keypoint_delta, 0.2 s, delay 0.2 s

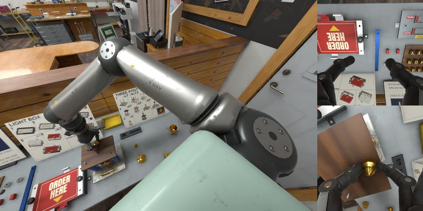R -351 590 238, 0 100 -1, -11 1 99, 22, tips 0 -22 145, 23 97 134, 0 17 146, -23 97 134. L -674 523 -39, 0 100 0, -94 0 -34, 55, tips 0 37 144, 23 -102 129, 0 -36 147, -23 -103 129. Base. Camera 785, 0 75 66, 100 0 0

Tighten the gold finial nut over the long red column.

R500499500481501518519501480t500513496i500489507m500485494r500489507 L500500500496500498504500501t500500500i500501500m500500500r500501500 B500500500
